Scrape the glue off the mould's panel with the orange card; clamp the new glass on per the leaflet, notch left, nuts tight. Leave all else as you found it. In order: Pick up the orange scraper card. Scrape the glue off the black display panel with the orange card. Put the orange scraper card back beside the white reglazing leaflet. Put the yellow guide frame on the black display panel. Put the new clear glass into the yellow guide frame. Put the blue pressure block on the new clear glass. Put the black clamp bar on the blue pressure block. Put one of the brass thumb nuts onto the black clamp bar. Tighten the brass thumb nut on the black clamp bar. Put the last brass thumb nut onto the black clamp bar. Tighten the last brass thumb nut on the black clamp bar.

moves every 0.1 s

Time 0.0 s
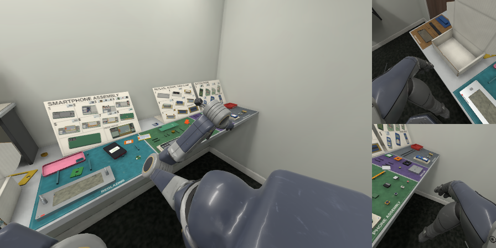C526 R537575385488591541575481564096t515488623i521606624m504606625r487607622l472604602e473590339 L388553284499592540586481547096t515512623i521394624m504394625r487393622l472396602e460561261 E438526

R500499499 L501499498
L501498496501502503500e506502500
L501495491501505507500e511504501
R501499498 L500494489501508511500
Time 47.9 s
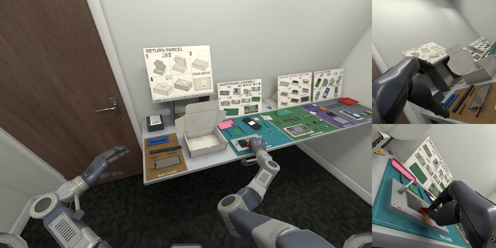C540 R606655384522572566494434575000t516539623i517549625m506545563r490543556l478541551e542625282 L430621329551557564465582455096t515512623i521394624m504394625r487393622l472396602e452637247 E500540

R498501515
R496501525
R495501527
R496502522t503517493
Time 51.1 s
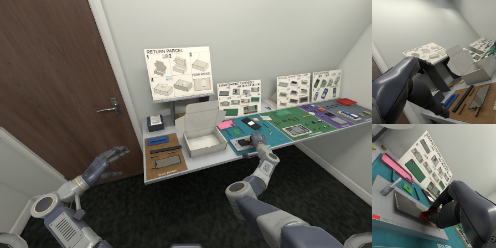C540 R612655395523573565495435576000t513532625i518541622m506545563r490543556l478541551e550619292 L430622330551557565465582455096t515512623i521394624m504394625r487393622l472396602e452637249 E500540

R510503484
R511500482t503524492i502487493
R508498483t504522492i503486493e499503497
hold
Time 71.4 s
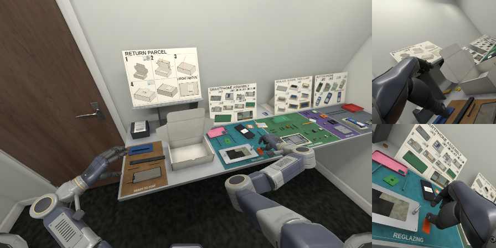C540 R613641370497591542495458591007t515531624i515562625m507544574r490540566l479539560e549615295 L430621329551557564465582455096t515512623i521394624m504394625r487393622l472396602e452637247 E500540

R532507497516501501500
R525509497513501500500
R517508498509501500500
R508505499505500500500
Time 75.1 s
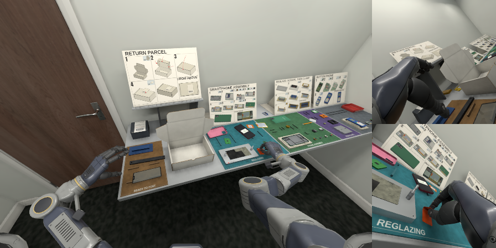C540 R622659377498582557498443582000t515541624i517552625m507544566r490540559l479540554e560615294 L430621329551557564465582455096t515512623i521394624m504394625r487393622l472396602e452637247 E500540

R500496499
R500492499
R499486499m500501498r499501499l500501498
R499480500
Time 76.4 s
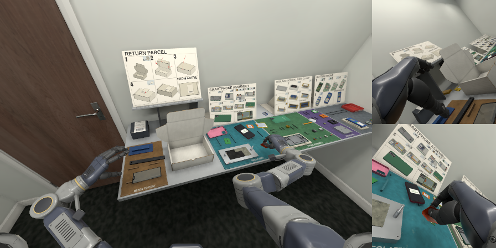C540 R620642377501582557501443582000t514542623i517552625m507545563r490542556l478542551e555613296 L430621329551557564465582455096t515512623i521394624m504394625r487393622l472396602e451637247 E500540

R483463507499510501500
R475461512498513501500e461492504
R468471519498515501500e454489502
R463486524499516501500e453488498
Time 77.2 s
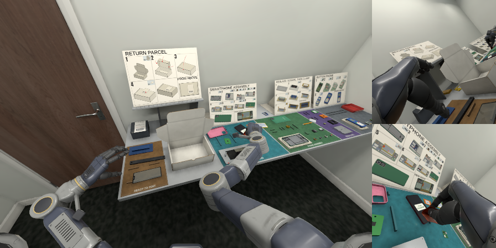C540 R596638393517584551531446578000t515542623i517552625m507545563r490543556l478542551e525608294 L430621329551557564465582455096t515512623i521394624m504394625r487393622l472396602e452637247 E500540

R491533486502496504500
R501522465504491507500e515534470
R502508453505487508500e515531468
R496497451504484507500e513526469
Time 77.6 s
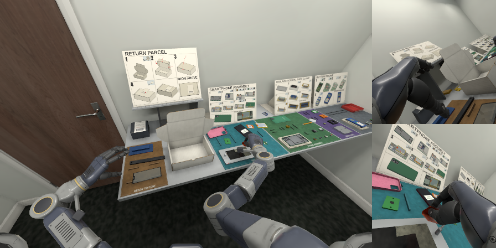C540 R594646379502582557525445580000t515542623i517552625m507545563r490543556l478542551e529621282 L430621329551557564465582455096t515512623i521394624m504394625r487393622l472396602e452637247 E500540

R488493452503483506500e510522470
R482493456502484505500e507519470
R480494466502487503500e505514474
R483497477501490502500
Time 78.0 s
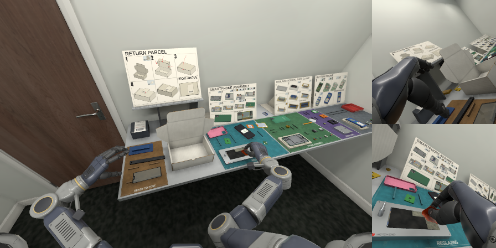C540 R586643363486580558512443581000t515542623i517552625m507545563r490543556l478542551e532629268 L430621329551557564465582455096t515512623i521394624m504394625r487393622l472396602e452637247 E500540

R490498488
R497499495500498501500
hold
hold
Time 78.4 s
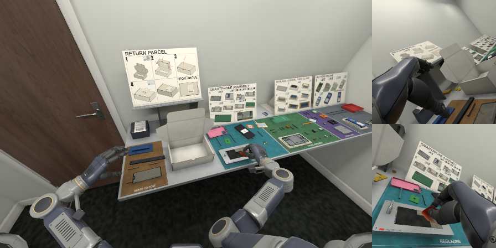C540 R584644361483580557510443582000t515542623i517552625m507545563r490543556l478542551e533631266 L430621329551557564465582455096t515512623i521394624m504394625r487393622l472396602e452637247 E500540

R500512499
R501524499
R501524499
R501517499
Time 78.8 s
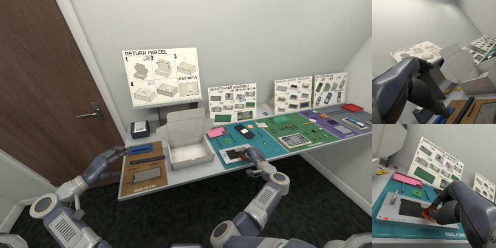C540 R584652361483580557509444582000t515542623i517552625m507545563r490543556l478542551e534632263 L430621329551557564465582455096t515512623i521394624m504394625r487393622l472396602e452637247 E500540

R500511499
R500508499
hold
R500503499
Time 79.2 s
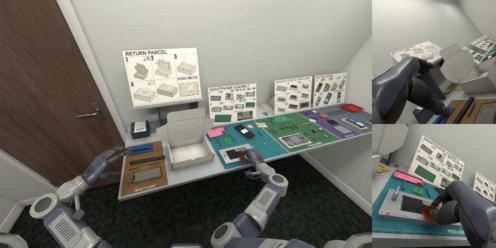C540 R585654361483580558510443582000t515542623i517552625m507545563r490543556l478542551e534632263 L430621329551557564465582455096t515512623i521394624m504394625r487393622l472396602e452637248 E500540

hold
hold
R498502509e497495511
R496502518e496492519
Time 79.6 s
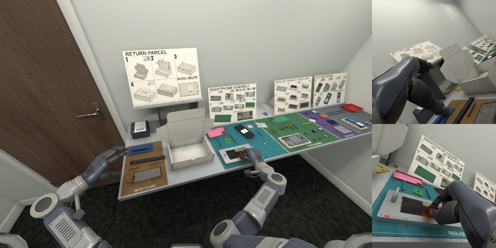C540 R584654364483580558510443582000t515543623i517552625m507545563r490543556l478542551e534631265 L430621329551557564465582455096t515512623i521394624m504394625r487393622l472396602e452637248 E500540

R493503525
R493503527
R494503523
R496503514
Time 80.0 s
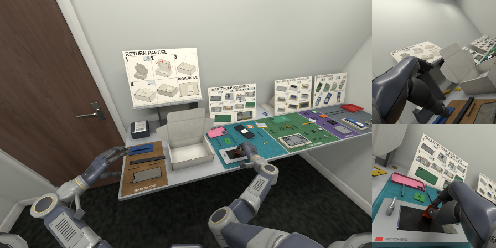C540 R582654373483580557510443582000t515543623i517552625m507545563r490543556l478542551e533628273 L430622329551557564465582455096t515512623i521394624m504394625r487393622l472396602e452637248 E500540

R500503499
R505503485t505516493i504480490
R509503476
R510502473e502507485
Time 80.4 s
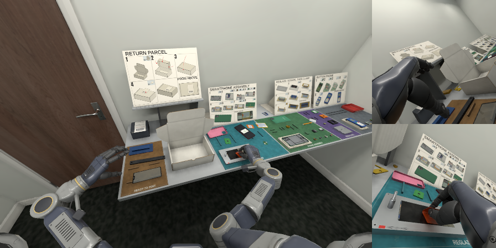C540 R584655367483580557510443582000t515542623i517552625m507545563r490543556l478542551e534630269 L430621329551557564465582455096t515512623i521394624m504394625r487393622l472396602e452637247 E500540

R508501477
R505500486
R502501500
R499501513
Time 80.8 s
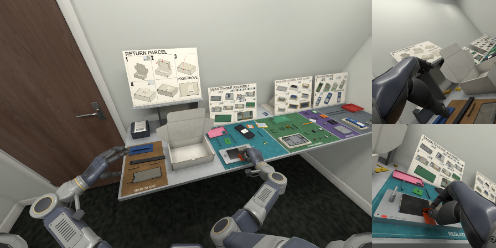C540 R585655364483580558509443582000t515542623i517551625m507545563r490543556l478542551e534631266 L430621329551557564465582455096t515512623i521394624m504394625r487393622l472396602e452637247 E500540

R498501523
R497500527i503484493
R495500527t503525491
R495501522
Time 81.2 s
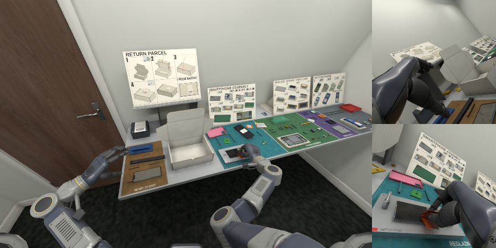C540 R585654372483581557510444582000t514530626i519539620m507545563r490543556l478542551e535628276 L430621330551557565465582456096t515512623i521394624m504394625r487393622l472396602e452637250 E500540

R498503512
R502506501t503531489i501495497
R506506491e501504492
R509504483e501505489
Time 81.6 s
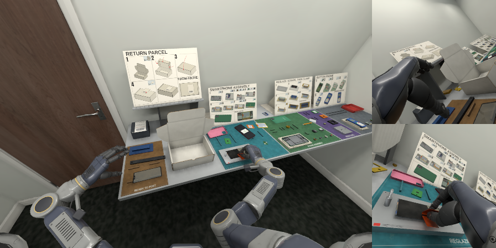C540 R586655367483581556509444583000t514535625i518544622m507545563r490543556l478542551e535629271 L430622329551557564465582455096t515512623i521394624m504394625r487393622l472396602e452637247 E500540

R510501481t503525491i502489494e502505490
R508498485t504523492i503487493
R502497499
R498499514
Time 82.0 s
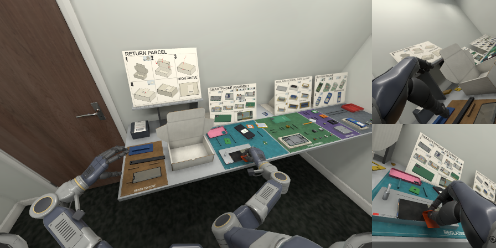C540 R588655365483580557510443582000t513536625i518545622m507545563r490543556l478542551e535630270 L430621329551557564465582455096t515512623i521394624m504394625r487393622l472396602e452637248 E500540

R496500525
R496500527
R497499521
R498498512
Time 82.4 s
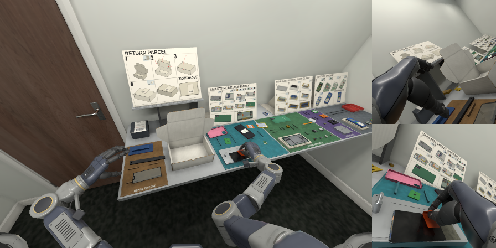C540 R587655375483580557509444582000t513536625i518545622m507545563r490543556l478542551e536627276 L430621329551557564465582455096t515512623i521394624m504394625r487393622l472396602e452637247 E500540

R502499496
R506499483
R509500475e501505489
R510500474t505521492i503486492e501505489
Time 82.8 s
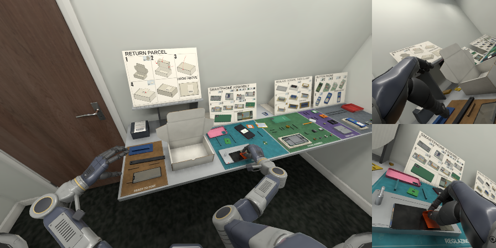C540 R589655368483580557510443582000t513536625i518545622m507545563r490543556l478542551e536628274 L430621329551557564465582455096t515512623i521394624m504394625r487393622l472396602e452637247 E500540

R508500479
R505499487
R501499502
R499500515
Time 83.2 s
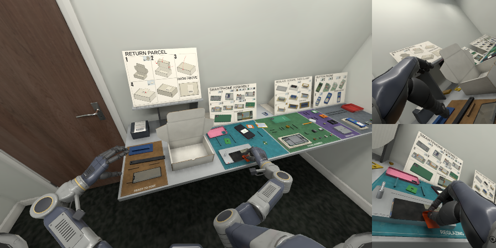C540 R591655366483580557509443582000t513536625i518544622m507545563r490543556l478542551e537629272 L430621329551557564465582455096t515512623i521394624m504394625r487393622l472396602e452637248 E500540

R497500524
R496499526
R496499521
R498499512
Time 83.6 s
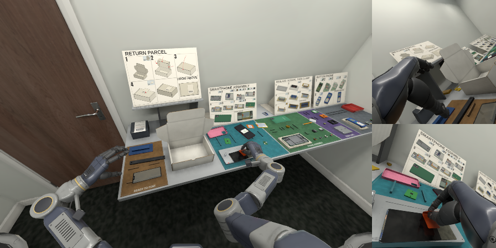C540 R590656375483580557509444582000t513536625i518544622m507545563r490543556l478542551e538626278 L430621329551557564465582455096t515512623i521394624m504394625r487393622l472396602e452637247 E500540

R503499497
R506498484e500503495
R509499475e500505490
R510500473e501507488
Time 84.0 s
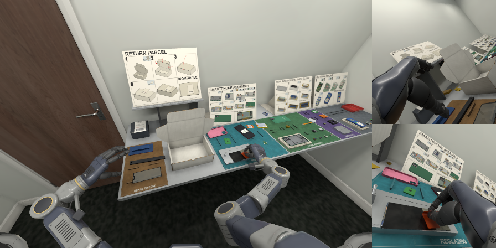C540 R593655369483580557509443582000t513536625i518544622m507545563r490543556l478542551e538627277 L430622329551557564465582455096t515512623i521394624m504394625r487393622l472396602e452637247 E500540

R508500478
R505500485
R502499492
R501499497
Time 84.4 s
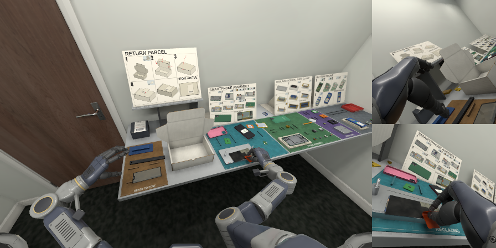C540 R594655363483580557509443582000t513536625i518544622m507545563r490543556l478542551e539629273 L430621329551557564465582455096t515512623i521394624m504394625r487393622l472396602e452637247 E500540

hold
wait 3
R499501509
R497501519t506521492i503486492
R496500525
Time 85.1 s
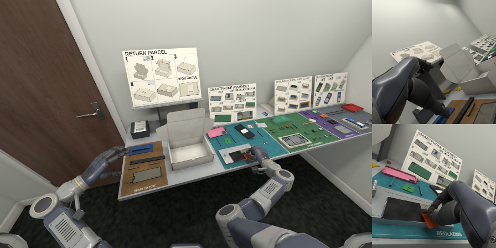C540 R594656368483580557510443582000t513536625i518544622m507545563r490543556l478542551e539628276 L430621329551557564465582455096t515512623i521394624m504394625r487393622l472396602e452637248 E500540

R496500526
R497500521
R498500512
R502499497
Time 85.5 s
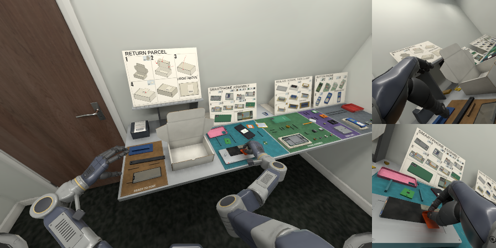C540 R593656377483580557509444582000t514536625i518544622m507545563r490543556l478542551e540625281 L430621329551557564465582455096t515512623i521394624m504394625r487393622l472396602e452637247 E500540

R507499483e499503496
R509500475e500505492
R509500474
R508499479
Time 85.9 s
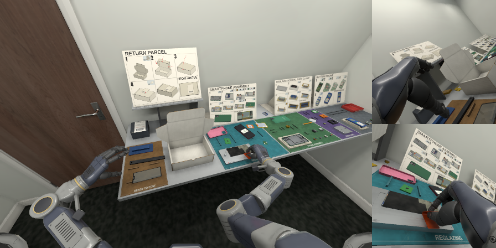C540 R596656368483580557509444582000t513536625i518544622m507545563r490543556l478542551e540627278 L430621329551557564465582455096t515512623i521394624m504394625r487393622l472396602e452637247 E500540

R505499487
R502500501
R499500515
R496499525
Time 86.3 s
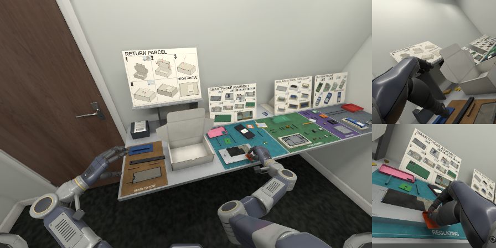C540 R597656368483580557509444582000t513536625i518544622m507545563r490543556l478542551e541627278 L430621329551557564465582455096t515512623i521394624m504394625r487393622l472396602e452637247 E500540

R496499527
R497499521
R498499512
R501499497
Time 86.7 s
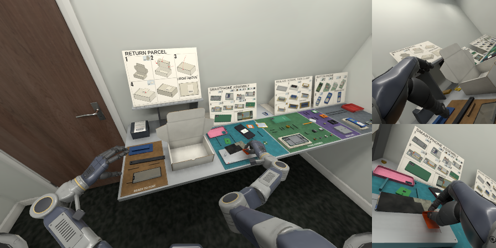C540 R596656377483580557509444582000t513536625i518544622m507545563r490543556l478542551e543624283 L430621329551557564465582455096t515512623i521394624m504394625r487393622l472396602e452637247 E500540

R504499483e498503495
R506499474i503485492
R507499473
R506500478
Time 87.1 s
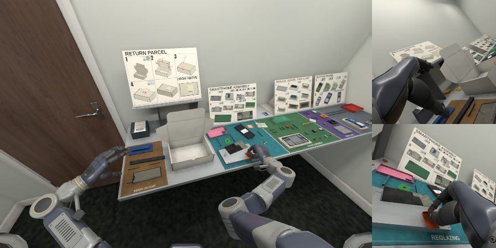C540 R598656369483580557510443582000t513536625i518544622m507545563r490543556l478542551e542626279 L430621329551557564465582455096t515512623i521394624m504394625r487393622l472396602e452637247 E500540

R504500486
R499499501
R496499515
R493499524
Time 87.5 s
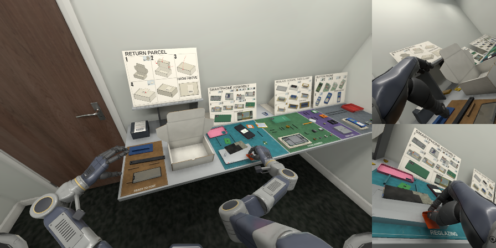C540 R598656369483580557509443582000t513535625i518544622m507545563r490543556l478542551e542626279 L430621329551557564465582455096t515512623i521394624m504394625r487393622l472396602e452637247 E500540

R493500525
R494499520
R497499512
R501499497e499498502
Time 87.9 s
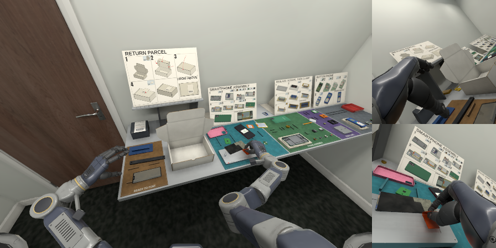C540 R596656378483580557509444582000t513535625i518544622m507545563r490543556l478542551e543624283 L430621329551557564465582455096t515512623i521394624m504394625r487393622l472396602e452637247 E500540

R504499483
R506499475
R507500472
R506500477
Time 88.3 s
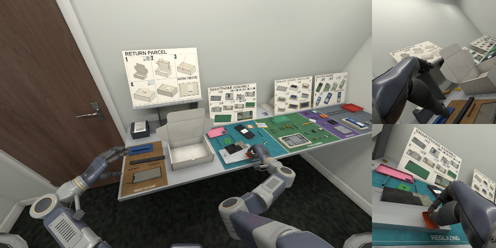C540 R598656369483580557510443582000t513535625i518544622m507545563r490543556l478542551e542626279 L430622329551557564465582455096t515512623i521394624m504394625r487393622l472396602e452637247 E500540

R504498485t506521493i503485491
R502492492
R501485496
R506476494i503484490
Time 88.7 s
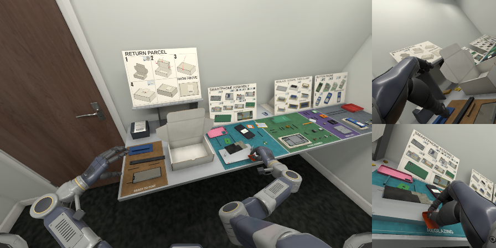C540 R599653364483580557510443582000t514535625i518543622m507545563r490543556l478542551e542627277 L430622329551557564465582455096t515512623i521394624m504394625r487393622l472396602e452637247 E500540

R512468490e504495511
R516464487e508493515
R516465487e510493514
R510478491
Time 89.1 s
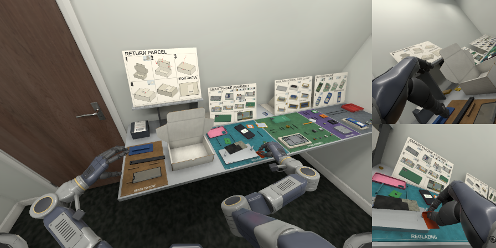C540 R605638360483580557510443582000t514535625i518543622m507545563r490543556l478542551e545625282 L430621329551557564465582455096t515512623i521394624m504394625r487393622l472396602e452637247 E500540

R504492496
hold
hold
hold
hold
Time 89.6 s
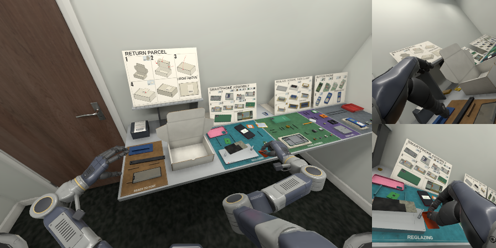C540 R606636359483580557509444582000t514535625i518543622m507545563r490543556l478542551e546625283 L430621329551557564465582455096t515512623i521394624m504394625r487393622l472396602e452637247 E500540

B501497497
B504487489
B507473477
B510459466
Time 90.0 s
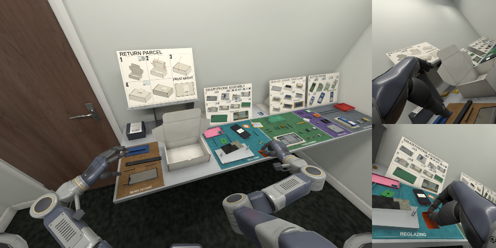C540 R608635359484580557509443582000t514535625i518543622m507545563r490543556l478542551e549625284 L431622329551557564465582455096t515512623i521394624m504394625r487393622l472396602e455637248 E500540

B512450458
B513444454
B513443452
B513446455
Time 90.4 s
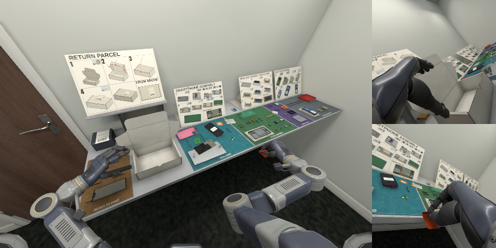C540 R606637359483580557510444582000t514535625i518543622m507545563r490543556l478542551e545624282 L430621329551557564464582455096t515512623i521394624m504394625r487393622l472396602e451637246 E500540

B511454460
B509464469
B506477480
R495497499 B503490492
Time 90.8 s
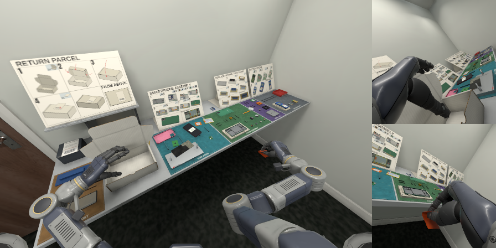C540 R605637359482580557510444582000t514535625i518543622m507545563r490543556l478542551e543625282 L429621328550558564464582455096t515512623i521394624m504394625r487393622l472396602e450637247 E500540

hold
hold
hold
hold
